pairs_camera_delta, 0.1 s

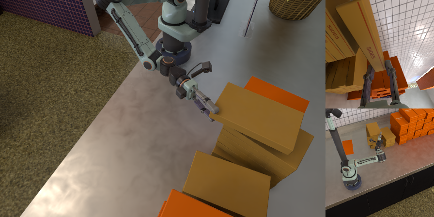R 125 9 541, 54 68 -50, -2 -58 -81, 25. Camera 679, -2 -58 -81

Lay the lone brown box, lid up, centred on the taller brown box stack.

position x=+35 y=+18 z=-10 rotation rx=+0.0 ry=+0.1 rz=-0.7 grip=-2
